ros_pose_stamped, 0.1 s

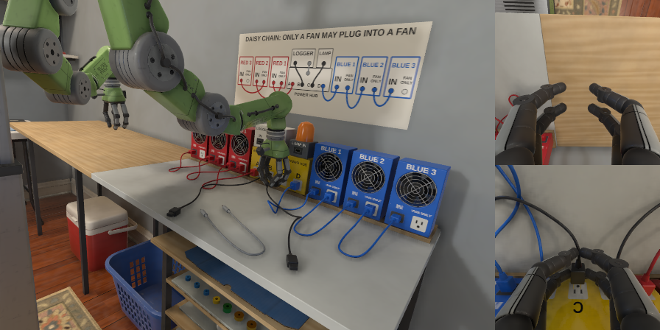R 602 -182 50, 9 0 -100, -4 100 0, 0, tips 18 -5 148, 18 10 147, -18 17 146, -18 -16 145. L 369 452 157, 9 1 -100, 0 100 1, 34, tips 18 25 147, 18 -25 147, -18 -25 147, -18 25 146. Base. Camera -168 -702 344, 74 62 -26, 65 -75 9
right_pose: {position: {x: 0.6016, y: -0.1816, z: 0.0502}, orientation: {x: -0.020, y: 0.999, z: -0.001, w: 0.047}}
right_gripper: {position: 0.0000}
right_thumb: {thumb_x: 0.0183, thumb_y: -0.0051, thumb_z: 0.1476}
right_index: {index_x: 0.0184, index_y: 0.0103, index_z: 0.1467}
right_middle: {middle_x: -0.0184, middle_y: 0.0169, middle_z: 0.1455}
right_ring: {ring_x: -0.0184, ring_y: -0.0164, ring_z: 0.1453}
left_pose: {position: {x: 0.3689, y: 0.4524, z: 0.1565}, orientation: {x: -0.001, y: 0.999, z: 0.003, w: 0.045}}
left_gripper: {position: 0.0340}
left_thumb: {thumb_x: 0.0183, thumb_y: 0.0248, thumb_z: 0.1467}
left_index: {index_x: 0.0184, index_y: -0.0251, index_z: 0.1466}
left_middle: {middle_x: -0.0184, middle_y: -0.0250, middle_z: 0.1465}
left_ring: {ring_x: -0.0184, ring_y: 0.0253, ring_z: 0.1464}
base: {forward: 0.0000, left: 0.0000, turn_left: 0.000}

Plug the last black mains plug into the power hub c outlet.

right_pose: {position: {x: 0.6059, y: -0.1823, z: 0.0509}, orientation: {x: -0.038, y: 0.999, z: 0.003, w: 0.025}}
right_thumb: {thumb_x: 0.0181, thumb_y: 0.0262, thumb_z: 0.1261}
right_index: {index_x: 0.0184, index_y: -0.0321, index_z: 0.1169}
right_middle: {middle_x: -0.0184, middle_y: -0.0225, middle_z: 0.1220}
right_ring: {ring_x: -0.0184, ring_y: 0.0217, ring_z: 0.1219}
left_pose: {position: {x: 0.3696, y: 0.4524, z: 0.1563}, orientation: {x: -0.001, y: 0.999, z: 0.004, w: 0.045}}
left_gripper: {position: 0.0337}
left_thumb: {thumb_x: 0.0182, thumb_y: 0.0248, thumb_z: 0.1467}
left_index: {index_x: 0.0184, index_y: -0.0247, index_z: 0.1467}
left_middle: {middle_x: -0.0184, middle_y: -0.0256, middle_z: 0.1467}
left_ring: {ring_x: -0.0184, ring_y: 0.0261, ring_z: 0.1463}
